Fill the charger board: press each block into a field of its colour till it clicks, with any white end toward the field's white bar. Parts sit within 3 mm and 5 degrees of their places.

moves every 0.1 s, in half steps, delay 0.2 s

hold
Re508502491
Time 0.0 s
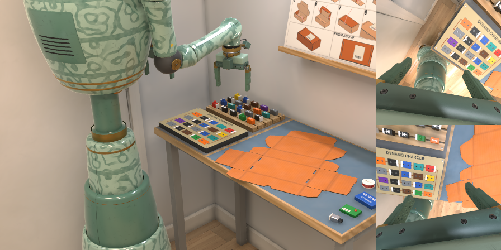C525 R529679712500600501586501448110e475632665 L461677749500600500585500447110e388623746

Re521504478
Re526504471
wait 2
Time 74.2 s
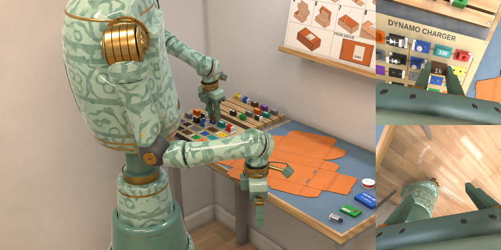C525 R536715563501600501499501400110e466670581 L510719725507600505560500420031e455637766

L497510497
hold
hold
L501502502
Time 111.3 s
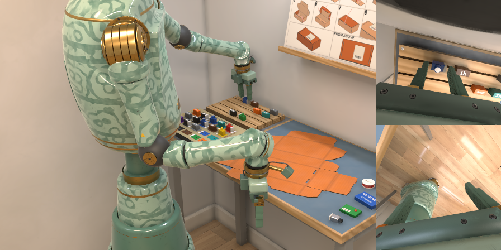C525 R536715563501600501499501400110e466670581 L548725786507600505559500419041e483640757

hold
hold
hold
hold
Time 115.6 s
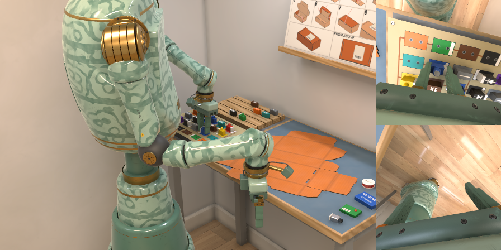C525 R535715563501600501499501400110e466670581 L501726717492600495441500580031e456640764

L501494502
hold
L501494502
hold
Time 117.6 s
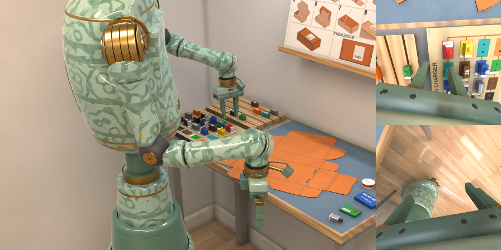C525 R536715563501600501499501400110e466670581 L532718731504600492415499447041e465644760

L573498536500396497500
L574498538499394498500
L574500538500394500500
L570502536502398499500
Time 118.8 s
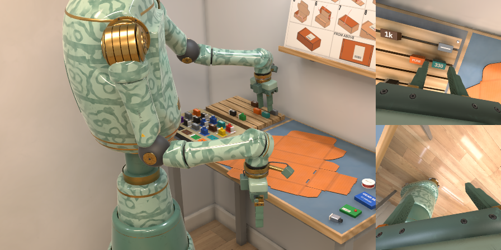C525 R536715563501600501499501400110e466670581 L565720747506600505559500420041e490650742

L500518497
L499526498
L500528500
L500522500
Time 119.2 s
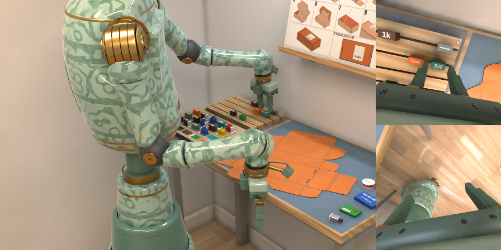C525 R536715563501600501499501400110e466670581 L565722746507600505559500419041e490651741

L500514500
L498508501
hold
hold
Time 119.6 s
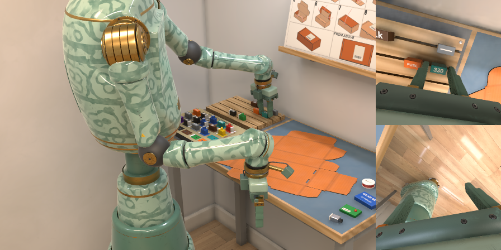C525 R536715563501600501499501400110e466670581 L565726746507600505559500419041e491651739

L500498500499500498460
hold
hold
hold
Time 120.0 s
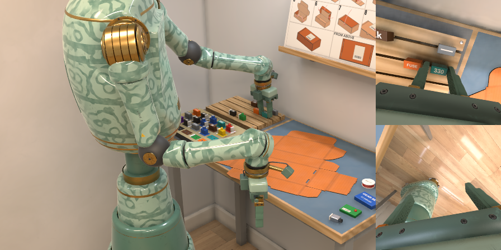C525 R536715563501600501499501400110e466670581 L565727746507600505559500419031e491651740

L499498498
L499488498
L499476498
L496460498
L491446492
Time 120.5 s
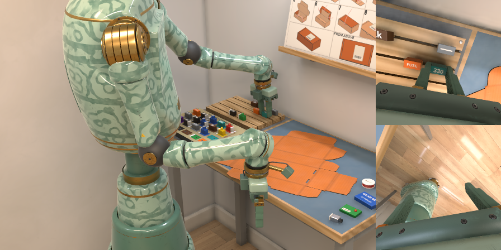C525 R536715563501600501499501400110e466670581 L565726746507600505559500419031e491651740

L470446478
L448456462
L428474450
L418492440500500503500
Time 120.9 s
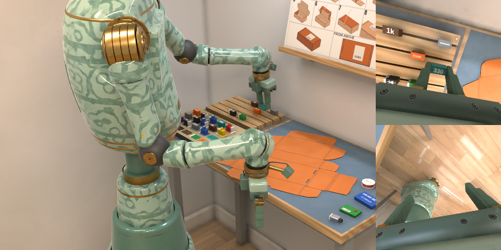C525 R536715563501600501499501400110e466670581 L562716744508600505559500419031e486651744

L413500437
L411502435e430514503
L409502435e432512499
L410502437e436510498
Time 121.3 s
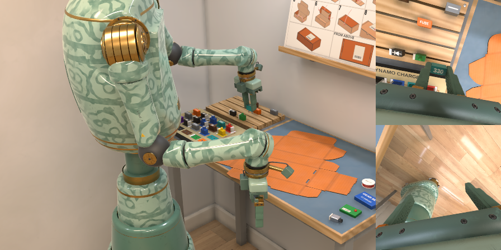C525 R536715563501600501499501400110e466670581 L546712733508600506559500419031e471654748

L411504435
L411504435
L414504439
L421510443
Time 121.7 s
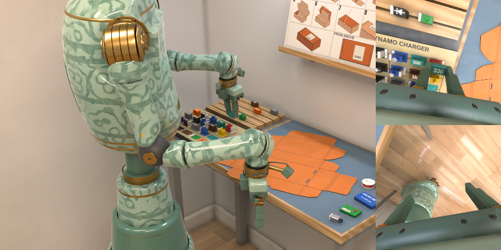C525 R536715563501600501499501400110e466670581 L527713720508600506560500420031e457656748

L440526458
L462538472
L483538488
L495530497
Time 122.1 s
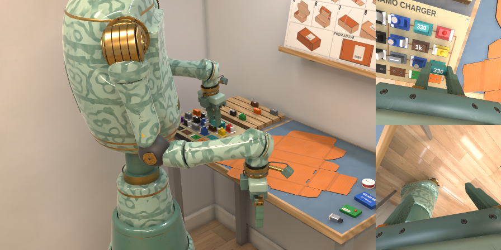C525 R535715563501600501499501400110e466670581 L511715708508600506560500420031e446657745

hold
L500504500
hold
hold
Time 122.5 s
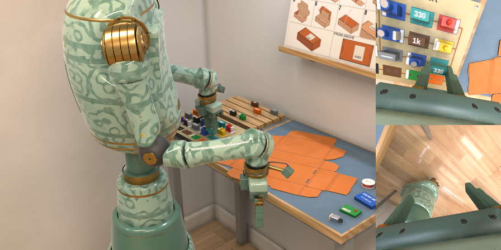C525 R536715563501600501499501400110e466670581 L508721706507600506560500420031e444658743

L500502500
L500504500
L502510499
L502516499
L500520500
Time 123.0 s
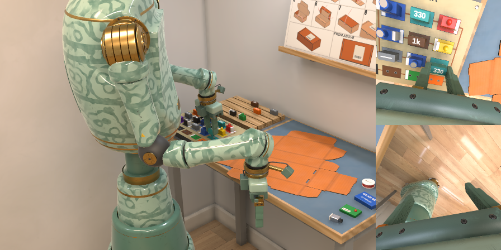C525 R536715563501600501499501400110e466670581 L509722707507600506560500420031e444658743

L498524501
L500526503
L500524503
L500512503
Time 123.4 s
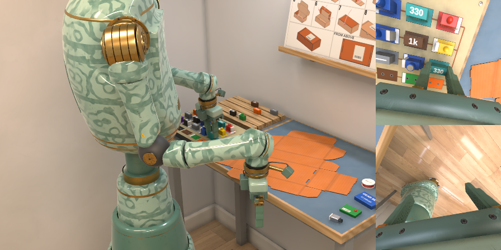C525 R536715563501600501499501400110e466670581 L509726706507600505560500420031e444659742

L500498503
L498496501
L500494503
hold
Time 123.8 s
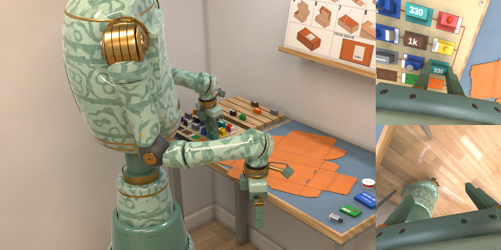C525 R536715563501600501499501400110e466670581 L509726706507600505560500420031e444659742

hold
L500494503500500500510
hold
hold
